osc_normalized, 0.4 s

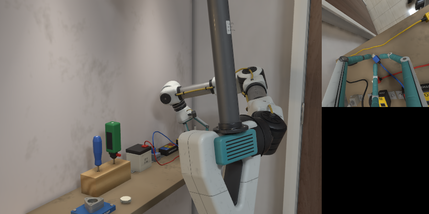R 586 -477 22, -31 -36 -88, 56 68 -47, 29, tips 0 -21 200, 18 10 199, -18 10 200. Base. Camera -611 755 590, 75 -62 -22, -64 -77 -2

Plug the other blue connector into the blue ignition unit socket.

[0.003, -0.003, -0.018, 0.000, 0.000, 0.000, 0.82, 0.000, 0.023, -0.002, -0.025, -0.016, -0.006, 0.031, -0.014, -0.012, 0.000, 0.000, 0.000]
